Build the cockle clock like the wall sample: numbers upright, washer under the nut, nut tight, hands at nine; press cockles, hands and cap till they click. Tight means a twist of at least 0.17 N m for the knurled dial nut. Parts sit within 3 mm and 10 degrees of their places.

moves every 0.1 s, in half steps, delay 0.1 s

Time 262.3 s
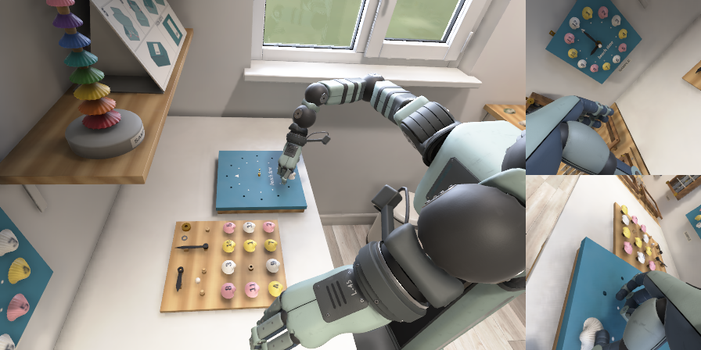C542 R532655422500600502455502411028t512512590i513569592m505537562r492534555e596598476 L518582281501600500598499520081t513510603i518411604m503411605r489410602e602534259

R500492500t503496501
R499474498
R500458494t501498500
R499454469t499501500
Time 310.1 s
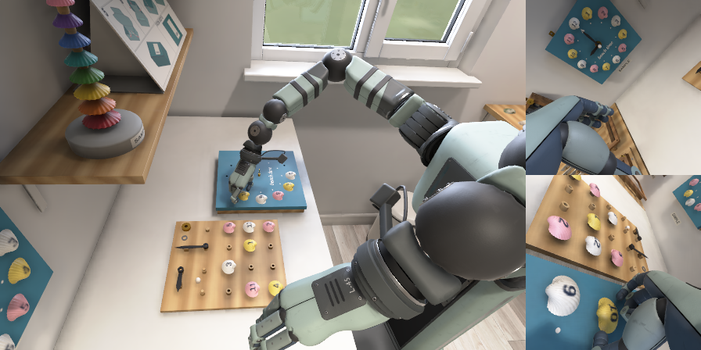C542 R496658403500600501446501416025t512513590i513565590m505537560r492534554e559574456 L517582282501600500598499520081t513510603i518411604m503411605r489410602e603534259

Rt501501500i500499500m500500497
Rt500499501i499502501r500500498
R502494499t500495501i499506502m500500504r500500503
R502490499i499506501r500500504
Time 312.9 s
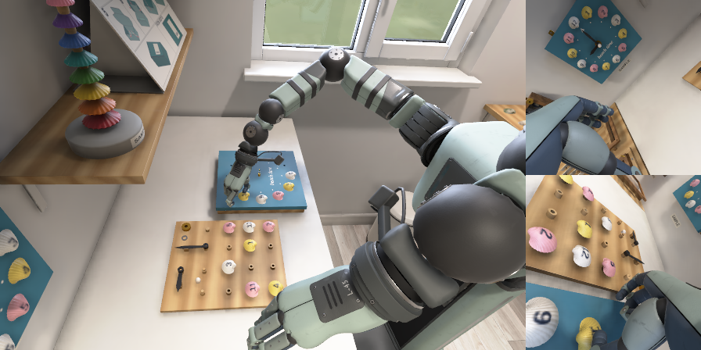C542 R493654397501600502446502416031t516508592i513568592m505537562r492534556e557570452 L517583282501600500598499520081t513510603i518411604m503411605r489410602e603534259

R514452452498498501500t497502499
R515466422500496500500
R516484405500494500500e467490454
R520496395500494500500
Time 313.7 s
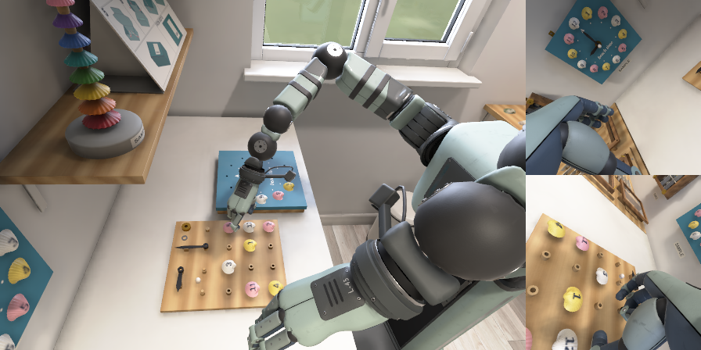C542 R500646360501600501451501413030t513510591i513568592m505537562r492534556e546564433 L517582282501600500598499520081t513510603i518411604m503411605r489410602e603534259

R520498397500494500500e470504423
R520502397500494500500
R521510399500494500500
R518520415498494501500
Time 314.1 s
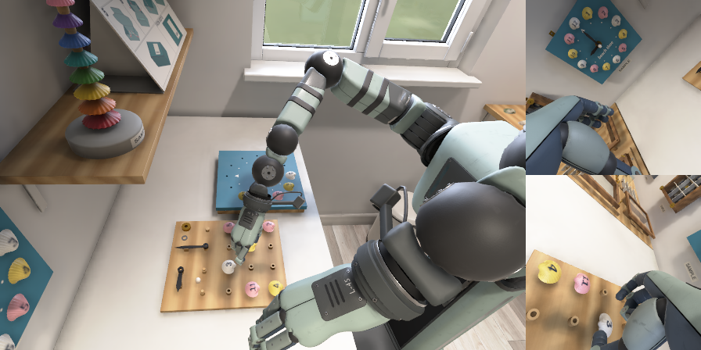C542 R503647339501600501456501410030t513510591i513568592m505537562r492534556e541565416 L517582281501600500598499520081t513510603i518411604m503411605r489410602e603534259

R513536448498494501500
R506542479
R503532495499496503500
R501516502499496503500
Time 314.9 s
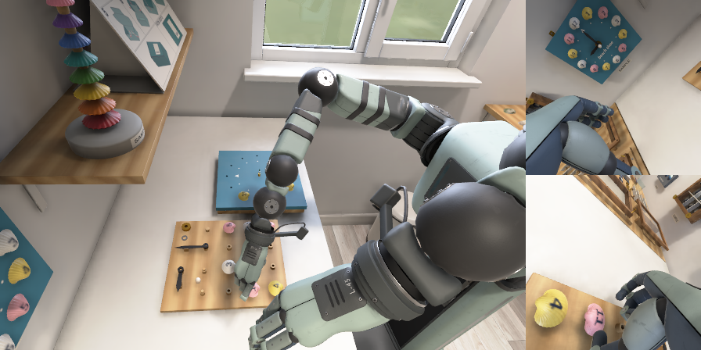C542 R505655331500600500460501408030t513510591i513568592m505537562r492534556e538570409 L517582281501600500598499520081t513510603i518411604m503411605r489410602e603534259

hold
hold
hold
R503510501
R503520501
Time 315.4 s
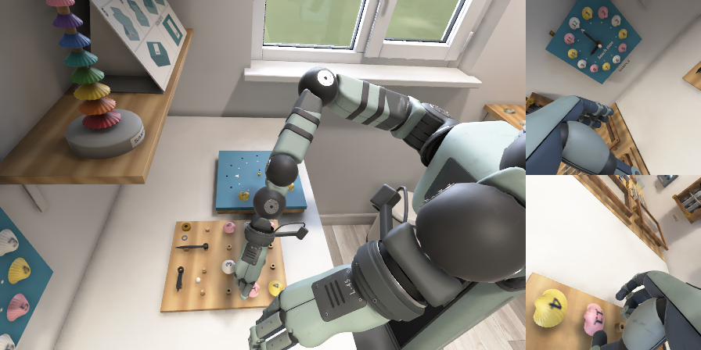C542 R505655331500600500460500408030t513510591i513568592m505537562r492534556e538570409 L517582281501600500598499520081t513510603i518411604m503411605r489410602e603534259

R503526501
R501526502
R501522502
R503514501
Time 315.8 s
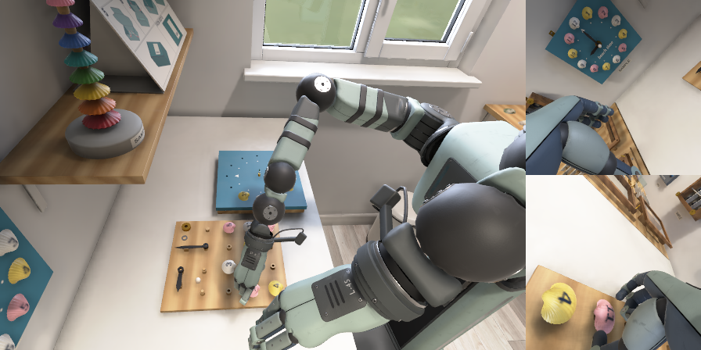C542 R505661331500600500460500408030t513510591i513568592m505537562r492534556e537574408 L517582281501600500598499520081t513510603i518411604m503411605r489410602e603534259

R503506501
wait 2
Rt499502500i500498500
Rt500505500i501495500
hold
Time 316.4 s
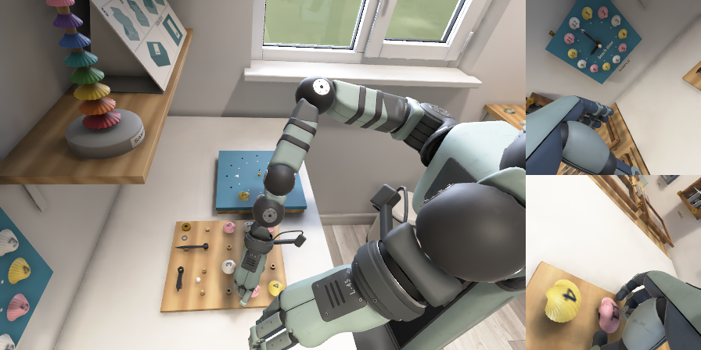C542 R505662331500600500460500408025t513513591i513565592m505537562r492534556e537574408 L517582281501600500598499520081t513510603i518411604m503411605r489410602e603534259

Rt501505500i501495500
Ri500495500
Ri500495500
Rt500497500i500497500
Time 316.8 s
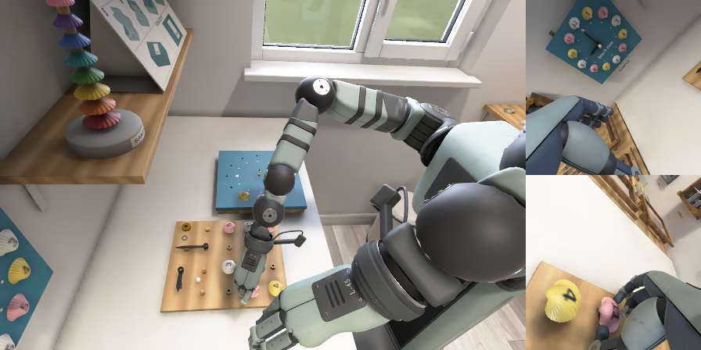C542 R505662331500600500460500408020t514516591i514560592m505537562r492534556e537574408 L517582281501600500598499520081t513510603i518411604m503411605r489410602e603534259

Rt499500499i500498499
Rt500502499i501497499m500500498r500500498
R503498501m500500497
R503494501t501504500i501496499r500500497
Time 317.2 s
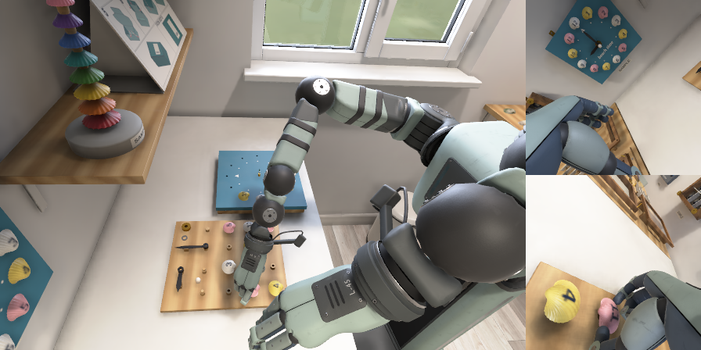C542 R505662331500600500460500408019t513516590i514559591m505537561r492534554e537574408 L517582281501600500598499520081t513510603i518411604m503411605r489410602e603534259

R503492501i500495499m500500497
R503488501t500504499r500500498
R503478501i500495499m500500498r500500498
R501464502t500504499m500500498r500501498e503490510
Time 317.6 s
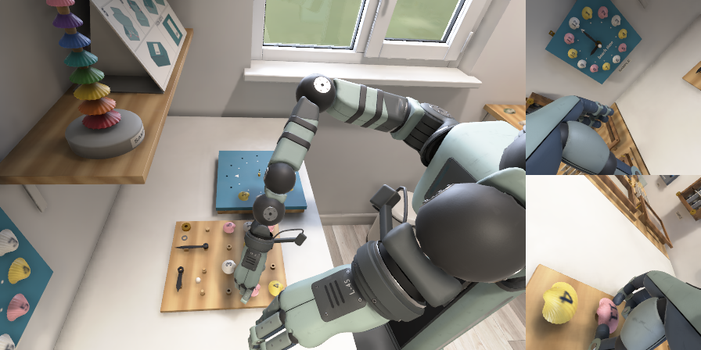C542 R505659331500600500460500408018t514517591i514559592m505537558r492534552e537572409 L517582281501600500598499520081t513510603i518411604m503411605r489410602e603534259

R500446508i501494498e507476517
R498434520
R490444549500502500500
R483462579
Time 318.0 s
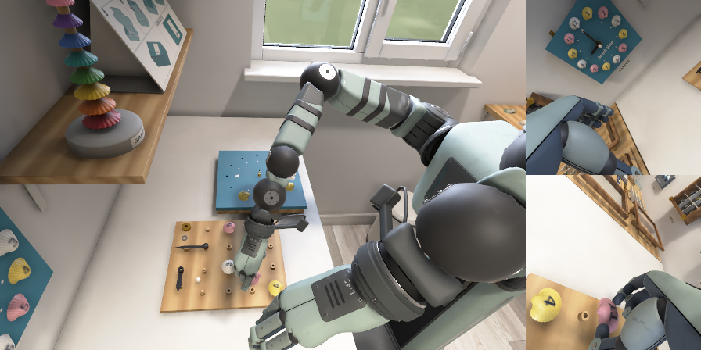C542 R504648336500600500459500409017t514517591i514559592m505537556r492535550e540566415 L518582281501600500598499520081t513510603i518411604m503411605r489410602e603534259

R478482599500504500500
R478494603
R478500603500502500500
R477498601500502500500e523514568
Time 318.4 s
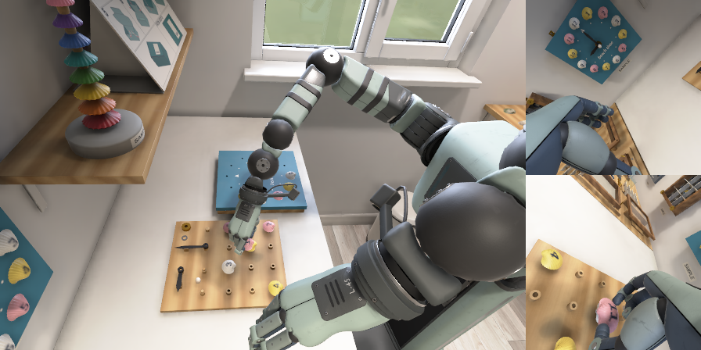C542 R499645357500600500457500409017t514517591i514558592m505537556r492535550e545564430 L517582282501600500598499520081t513510603i518411604m503411605r489410602e603534259

R479498601500504500500e526514563
R478498603e528508556
R475498602500502500500e526508549
R475498602500504500500
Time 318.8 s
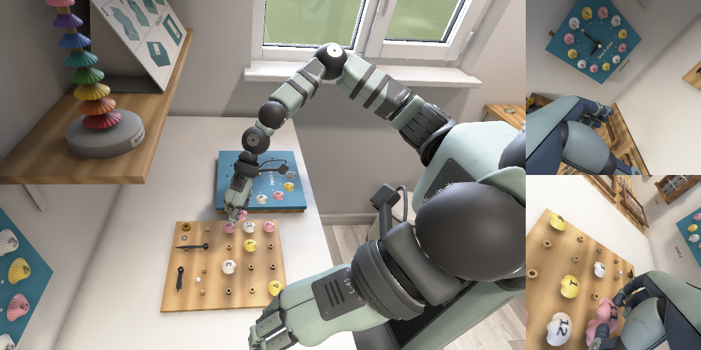C542 R494645379500600500456500410017t514517591i514558592m505537556r492535550e551566443 L517582282501600500598499520081t513510603i518411604m503411605r489410602e603534259

R477498601
R479498601502504499500
R479502601
R479506594500502500500
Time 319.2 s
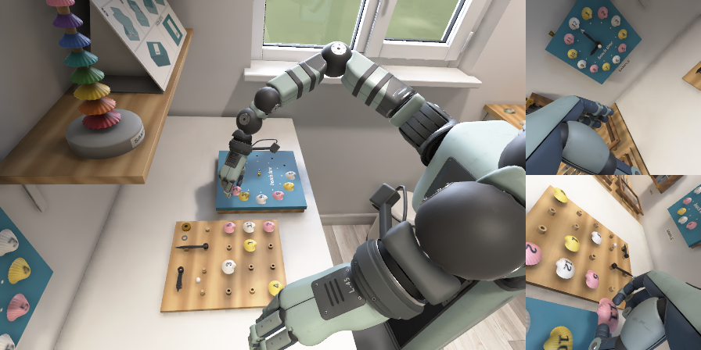C542 R489646401500600500453500412017t514517591i514558592m505537556r492535550e556568451 L517582282501600500598499520081t513510603i518411604m503411605r489410602e603534259

R485522572500502500500
R491534545501504502500
R498532520
R499520504500504500500
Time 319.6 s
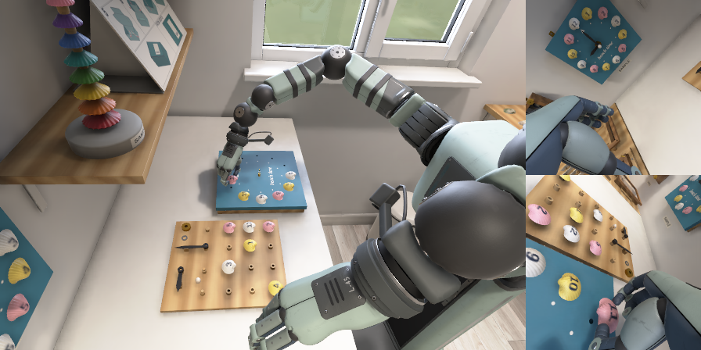C542 R486652412500600500451500413017t514517591i514558592m505537556r492535550e557572453 L517582282501600500598499520081t513510603i518411604m503411605r489410602e603534259

R501508497
hold
R503498497
hold
hold
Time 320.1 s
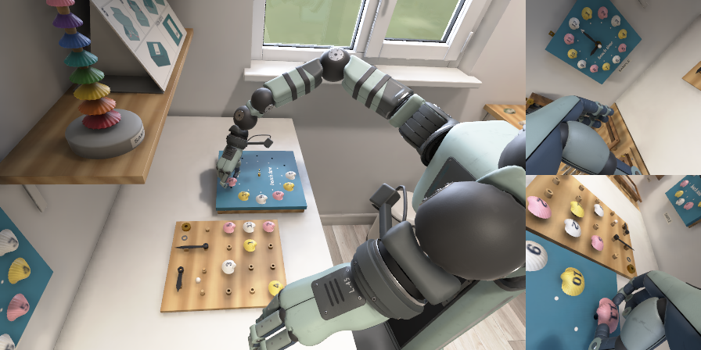C542 R486653412500600500451500413017t514517591i514558592m505537556r492535550e556572453 L517582282501600500598499520081t513510603i518411604m503411605r489410602e603534259

hold
hold
R503498497
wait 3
R502502499499494498500
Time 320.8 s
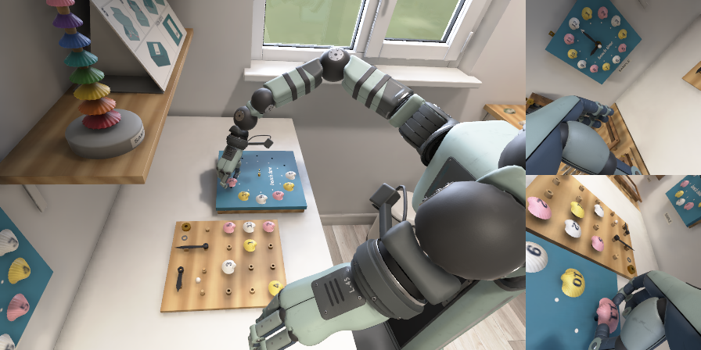C542 R486653411500600500451500413017t514517591i514558592m505537556r492535550e556572453 L517582282501600500598499520081t513510603i518411604m503411605r489410602e603534259

R499506498499488496500
R499508498501490497500
R502508499
R502508499
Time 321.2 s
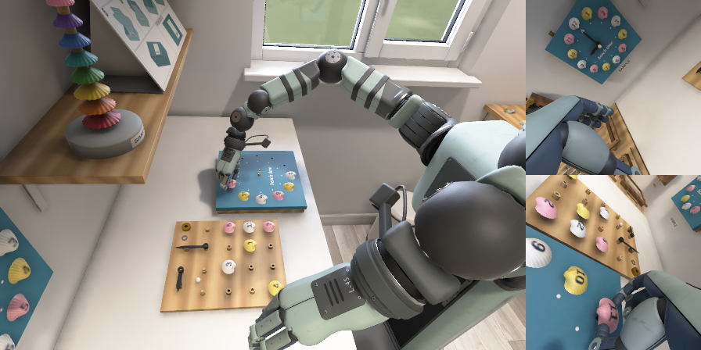C542 R486655411502600500456501410017t514517591i514558592m505537556r492535550e554573451 L517582282501600500598499520081t513510603i518411604m503411605r489410602e603534259

R502508499
R502508499t499504498
R502510499
R502510499
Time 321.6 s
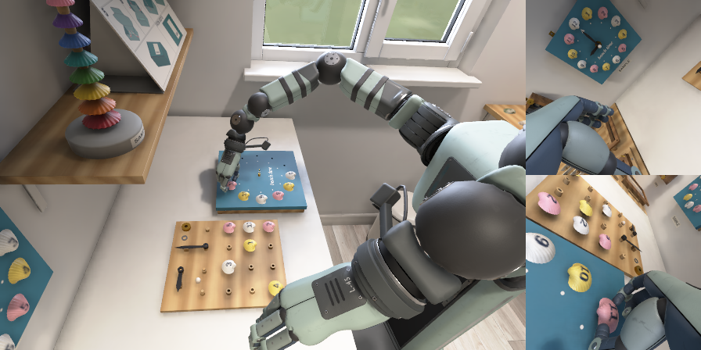C542 R486657411502600500456501410017t514518591i514559592m505537556r492535550e554574450 L517582282501600500598499520081t513510603i518411604m503411605r489410602e603534259

R502508499
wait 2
Rt500503499i501496499
Rt500501500i500499500
Rt500499500i500501500
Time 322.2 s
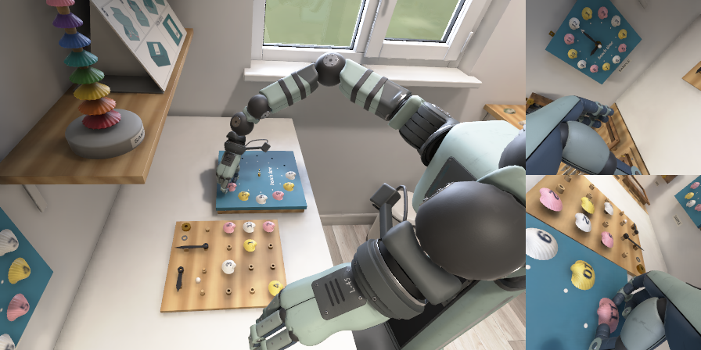C542 R486658411502600500456501410018t513517591i514559592m505537556r492535550e553575450 L517582282501600500598499520081t513510603i518411604m503411605r489410602e603534259

hold
Rt500498500i500501500
Ri500502500
Rt499496500i499504500
Rt498494500i499509500m500500502r500500502
Rt498494500i498511500m500500504r500499503
Rt499496500i498510500m500500505r500499504
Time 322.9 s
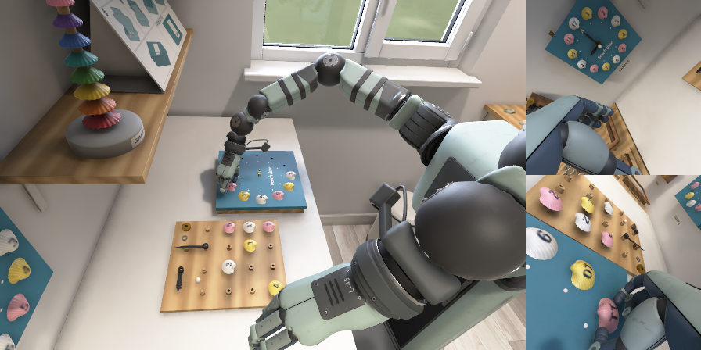C542 R486658411502600500456501410026t512512591i513565591m505537557r492535551e553575450 L517582282501600500598499520081t513510603i518411604m503411605r489410602e603534259

hold
Rt502500500i500501500m500500503r500500502
Rt501501500i500497500m500500501
Rt501504500i501493499m500500499r500500499
